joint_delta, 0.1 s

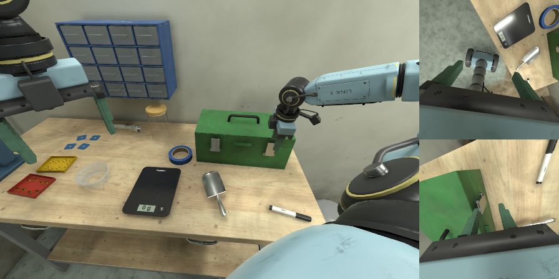R joints 29 104 -49 109 -92 63 -31, 309 -566 1081, 10 -10 -99, -67 73 -14, 42. L joints 112 7 -89 81 111 -97 75, 421 -30 1299, 0 0 -100, 0 -100 0, 110. Torso joints 440. Camera 87 -56 1484, 60 -51 -62, -65 -76 0

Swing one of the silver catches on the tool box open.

R497490500489495499496500 L500499500498500500499500
